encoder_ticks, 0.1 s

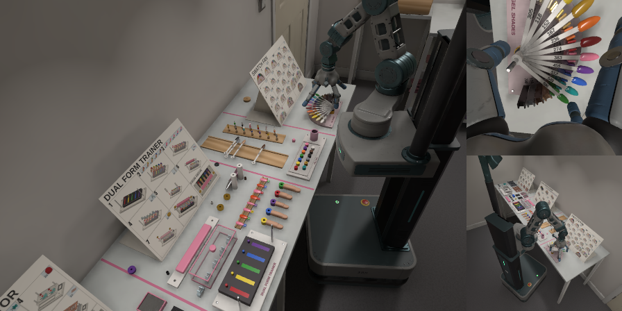R joints 123 -81 18 131 0 31 12, 185 -337 843, 0 0 -100, 58 -82 0, 142, tips 0 -81 157, 124 0 138, 0 80 158, -124 0 138. Torso joints 582. Base. Camera 405 1003 1721, 15 -72 -68, -99 -11 -10
3450,1128,2253,3538,2050,2401,2189,142,0,-81,157,124,0,138,0,80,158,-124,0,138,582,0,0,2048

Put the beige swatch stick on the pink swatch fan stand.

3450,1128,2246,3538,2050,2408,2189,142,0,-81,157,124,0,138,0,81,158,-123,0,139,582,0,0,2048
